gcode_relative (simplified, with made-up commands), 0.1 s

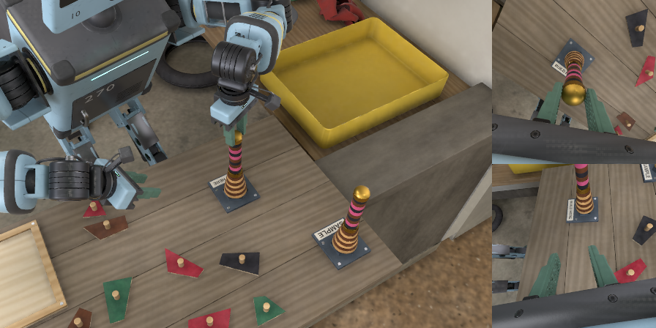R 487 -148 187, 0 70 -71, 100 0 0, 41. L 535 67 235, 0 2 -100, 23 -97 -1, 33. Base. Camera 1081 -412 1033, -46 43 -78, 67 74 1

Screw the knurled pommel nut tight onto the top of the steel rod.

T2 G91 G1 X0.7 Y0.3 Z-0.2 A0.0 B0.3 C-11.5 S23.3
